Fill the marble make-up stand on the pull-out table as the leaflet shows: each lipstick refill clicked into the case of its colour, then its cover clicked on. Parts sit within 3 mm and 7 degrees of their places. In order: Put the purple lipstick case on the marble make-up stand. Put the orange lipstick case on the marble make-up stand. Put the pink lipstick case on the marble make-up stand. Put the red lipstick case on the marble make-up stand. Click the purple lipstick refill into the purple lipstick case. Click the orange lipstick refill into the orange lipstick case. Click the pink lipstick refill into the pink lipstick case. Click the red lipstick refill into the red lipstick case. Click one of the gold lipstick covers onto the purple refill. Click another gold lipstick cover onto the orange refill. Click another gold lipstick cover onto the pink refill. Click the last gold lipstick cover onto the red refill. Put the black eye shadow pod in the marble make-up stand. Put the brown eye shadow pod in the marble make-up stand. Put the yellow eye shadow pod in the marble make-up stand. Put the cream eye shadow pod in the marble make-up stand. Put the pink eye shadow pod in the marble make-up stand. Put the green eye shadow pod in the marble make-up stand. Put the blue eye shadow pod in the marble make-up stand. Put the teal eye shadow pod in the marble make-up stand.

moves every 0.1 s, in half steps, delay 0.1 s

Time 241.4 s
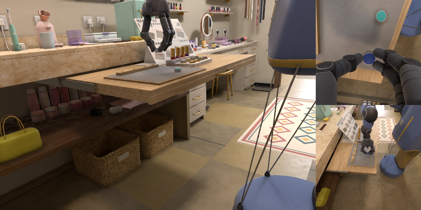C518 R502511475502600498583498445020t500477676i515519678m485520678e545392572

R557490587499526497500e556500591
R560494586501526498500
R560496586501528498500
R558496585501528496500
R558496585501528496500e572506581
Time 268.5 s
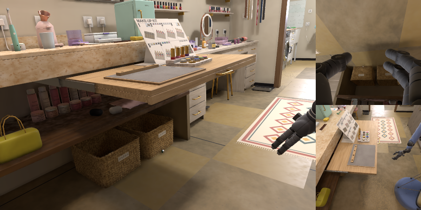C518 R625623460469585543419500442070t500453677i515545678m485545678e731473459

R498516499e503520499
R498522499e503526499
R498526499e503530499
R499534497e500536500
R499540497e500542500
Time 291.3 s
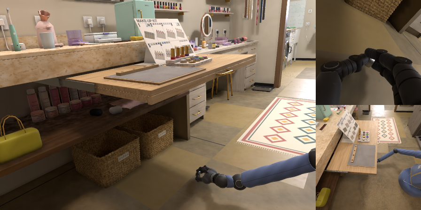C518 R554736579462536586575458551000t500489676i515501674m485517679e696665492

hold
hold
hold
R501494496501498496500
R504492493501496492500
R506488487501494484500
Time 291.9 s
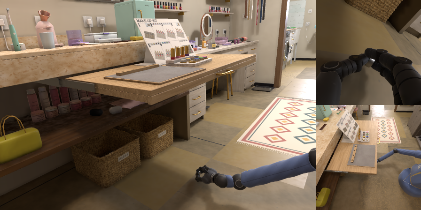C518 R554736578462536585574456551000t500489676i515501674m485517679e697664493

R508486482499492477500
R511480474500488470500
R517476470501486466500e528472518
R517472462499484466500t500514494m500478490e530470518
R519470456500484464500
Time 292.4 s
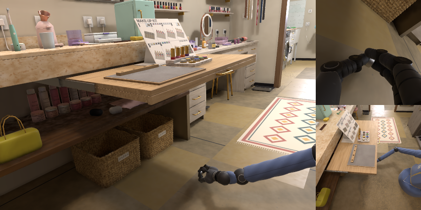C518 R558732570464545581552437558000t500489676i515501674m485517679e703657498

R523466451500482464500
R524468447499482466500
R522466446499482466500e528492503
R521466446497480465500e521496501
R520466448497480465500
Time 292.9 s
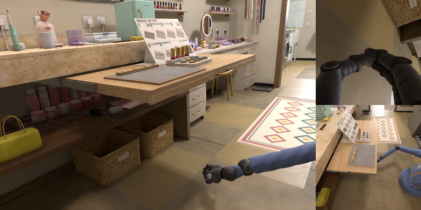C518 R564724557466555576523426563000t500489676i515501674m485516679e712652500

R521468446496480467500
R520468448498480468500e506522489
R520466448498478468500e497522490
R518466447496478467500e486530487
R519466445496478469500e476536483
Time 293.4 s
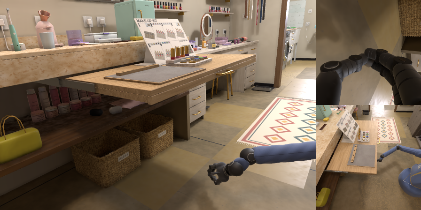C518 R571716541469566568483425564000t500489676i515501674m485516679e714656498

R516464446498476470500e465530484
R515468448498478470500e455522489
R511472455496480473500e453494503
R509476467497484478500e459468516
R506478468498486480500e462436531
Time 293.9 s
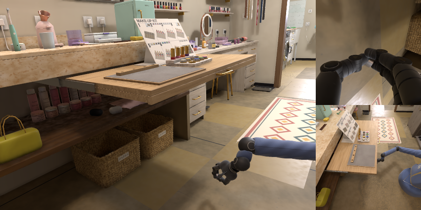C518 R575709529471573562455433559000t500489676i515501674m485516679e708656498

R505478468498486482500e466402543
R506476468496486482500e469382547
R509476467496484482500e473386537
R510474463496482480500e473392531
R511472455495478477500e468390525
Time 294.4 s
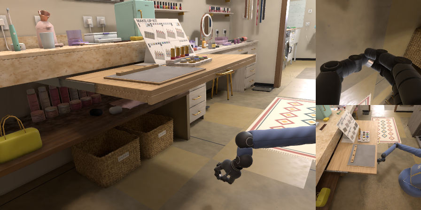C518 R577704520474578557437442551000t500488676i515501674m485516679e701628509

R511466449493476477500e468386521
R512462447492472474500e470390515
R512460447492470474500e471392509
R510458446491470476500e472386503
R509456448493470477500e470384500
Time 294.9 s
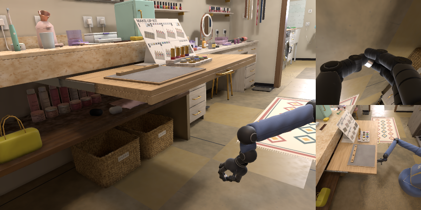C518 R581695506478585548415459533000t500488676i515501674m485516679e693597512

R508452450493470477500e470384494
R508452452491470478500m500477490e474388489
R506450451491468478500e480386485
R507448454490466480500e482382477
R507448456490466480500e484384473
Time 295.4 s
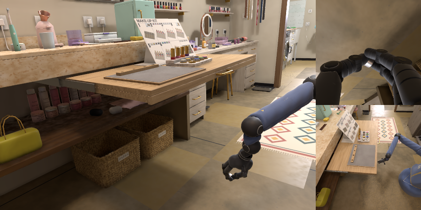C518 R584682491483591537402480504000t500488676i515501674m485516679e686565509

R504446457492468480500e483386469
R503444459491468482500e489402469
R505444460489466482500e503436480
R505442461489464483500e513458487
R502442463488464485500e511462487
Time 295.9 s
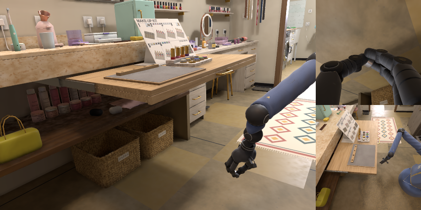C518 R586668480488596526404496473000t500488676i515501674m485516679e685542502

R502442463490466486500
R501440465490466486500
R503440467490464486500
R500440470489464488500e507440473
R499442472489466490500e506428464
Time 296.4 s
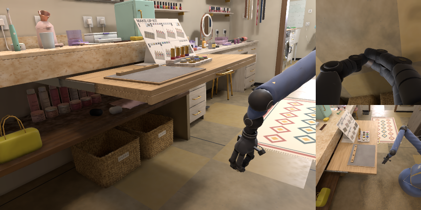C518 R587654472493598516416503446000t500488676i515501674m485516679e687530497

R499442472489466490500e507448473
R501452477489464490500e509474486
R500460481488464492500e507484492
R498466487489470494500e504488493
R499474489491476495500
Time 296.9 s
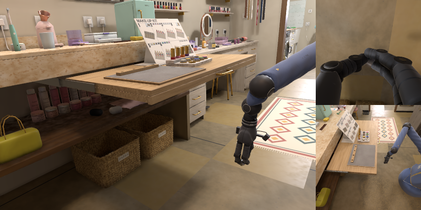C518 R588641466498600505438502421000t500488676i515501674m485516679e689520492

R501484492493482496500
R499488496497490497500
R499492497498496499500
hold
hold
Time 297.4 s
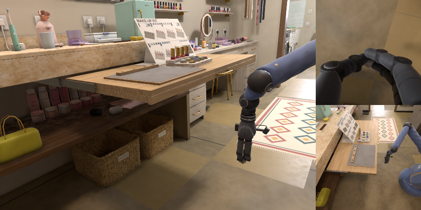C518 R588638464500600500448500415000t500488676i515501674m485516679e690519491

hold
hold
R501500498
R501500496
hold
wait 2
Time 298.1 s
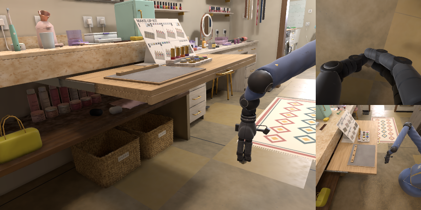C518 R588639464500600500448500415000t500488676i515501674m485516679e690519491

R500496500
R500490500e498492499
R499482497e498486499
R499476497e497482501
R501472498e499478504
R500466500e499470504
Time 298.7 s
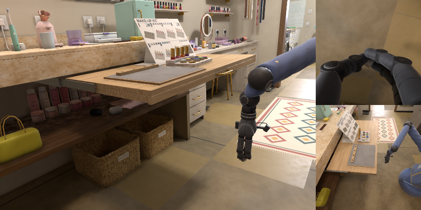C518 R588633464500600500448500415000t500488676i515501674m485516679e689514491

R500460500e499464502
R501454498t500514494m500477489e500460500
R501448498e500458500
R501442498e502456501
R499446497e500458500
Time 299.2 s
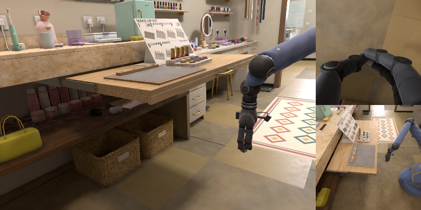C518 R588621464500600500448500415000t500488676i515501674m485516678e690502491

R499454497e497462501
R500460500t500509497i500499500m500481492e497464503
R500456500t500507498i500502501m500485494e499460502
R499452497t500506498i500504502m500487495e499460502
R499454497i500503501m500488495e499462502
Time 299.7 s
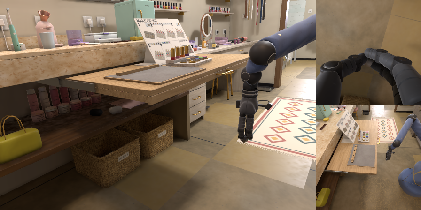C518 R588608464500600500448500415000t500487677i515503675m485515678e690490491

R501458498e499464502
R501460498e499464502
R501456498e499462502
R499456497e497462503
R498454499e499460502
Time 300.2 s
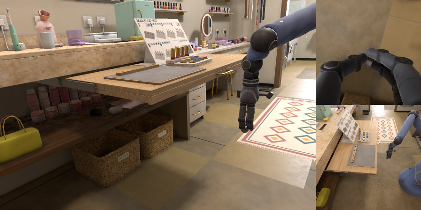C518 R588598464500600500448500415001t500487677i515504675m485515678e690479491

R500458500e499462502
R501454498e499462502
R501454498e499462502
R499456497e499462502
R499456497e499462502
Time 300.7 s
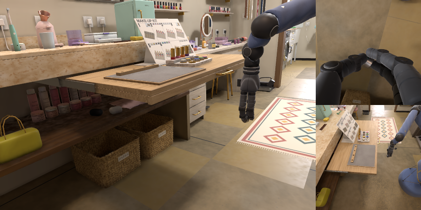C518 R588585464500600500448500415001t500487677i515504675m485515678e690467491

R501456498e499462502
R501454498e499462502
R499456497e499462502
R499458497e499464504
R501456498e499462504
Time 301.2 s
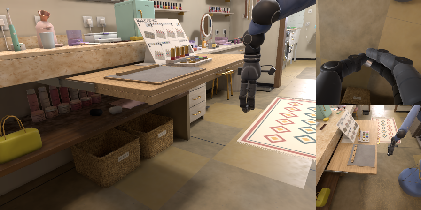C518 R588574464500600500448500415001t500487677i515504675m485515678e690456491

R501452498e499458502
R499450497e499458502
R499454497e499460502
R501458498e499462502
R501454498e499460502
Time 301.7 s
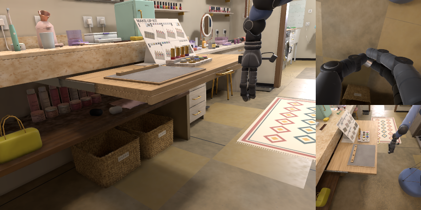C518 R588562464500600500448500415001t500487677i515504675m485515678e690444491

R499452497e499460502
R499454497e499462502
R501456498e499462502
R501454498e499462502
R499456497e499462502
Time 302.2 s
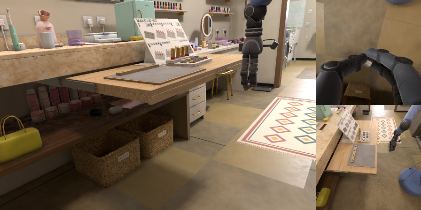C518 R588551464500600500448500415001t500487677i515504675m485515678e690432491

R499458497e499464502
R499458497e499464502
R501462498e499466504
R501468498e496468505
R499476497e496478505
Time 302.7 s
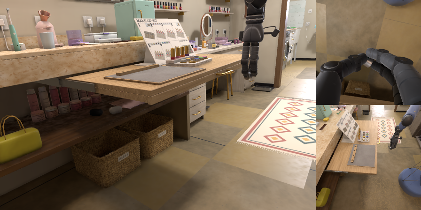C518 R588540464500600500448500415001t500487677i515504675m485515678e689421491

R499482497e499488504
R501488498
R501492498
hold
Rt500508496m500489496
hold
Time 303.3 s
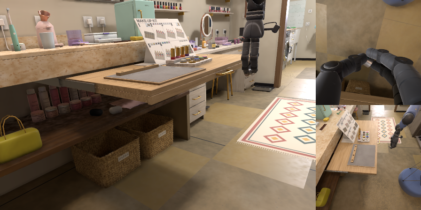C518 R588539464500600500448500415001t500487677i515504675m485515678e690419491

hold
R499494497
R499488497e497492501
R501476498e499480502
R501462498e499468502
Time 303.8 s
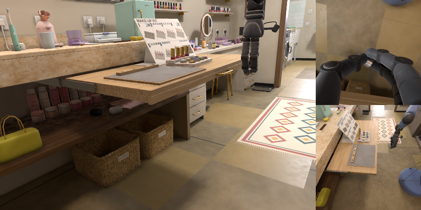C518 R588537464500600500448500415000t500487677i515504675m485516678e689416491

R501452498e499462502
R499444497e502456501
R499446497e502456501
R499450496e500458500
R499454497e499462502
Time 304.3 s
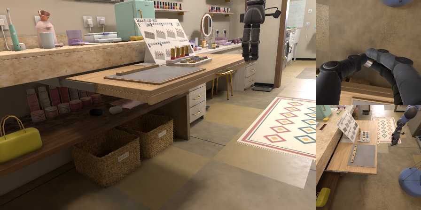C518 R588523464500600500448500415000t500487677i515504675m485516678e690404490

R499456497e499464502
R499458497e499464502
R501458496e499464502
R501458496e499464504
R499456497e499462504
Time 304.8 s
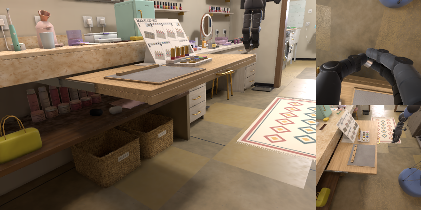C518 R588513464500600500448500415000t500487677i515504675m485516678e690393490

R499454497e499460502
R499454497e499462502
R499462497e499466504
R501474498e496474505
Re499490504
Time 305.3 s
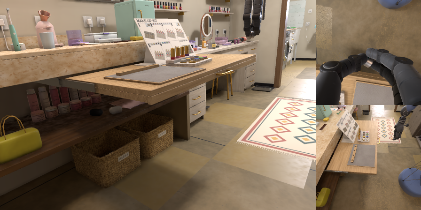C518 R588502464500600500448500415000t500487677i515504675m485516678e689382491

hold
hold
hold
hold
hold
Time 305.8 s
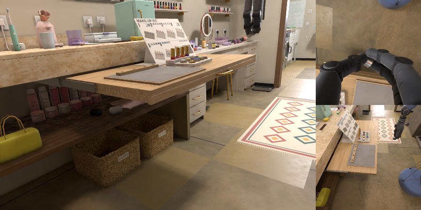C518 R588502464500600500448500415000t500487677i515504675m485516678e689382491

B503499501
B510499504
R498498499 B517498506
B524496508
B531496511
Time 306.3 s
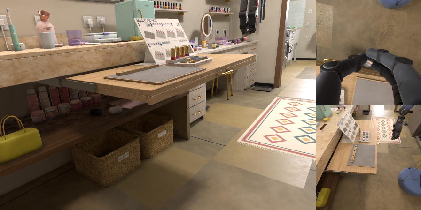C518 R581502470500600500450500414000t500487677i515504675m485516678e683382498

B537495513
B541494515
B546494517
B549494517
B551493518
